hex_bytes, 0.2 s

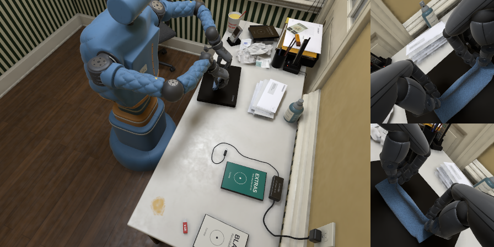R 190 945 932, -6 100 5, 99 6 11, 0, tips 16 37 124, 24 52 125, 6 52 125, -13 48 121. L 219 943 1046, -7 100 -3, -92 -5 38, 0, tips 16 -36 124, 24 -51 124, 6 -52 126, -13 -48 121. Camera 1025, 0 82 57, 100 0 0

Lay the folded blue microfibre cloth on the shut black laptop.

7CD8B789F800800800FFD8008008008008008008008008008008008007BC747899800800800FFF800800800800800800800800800800800800
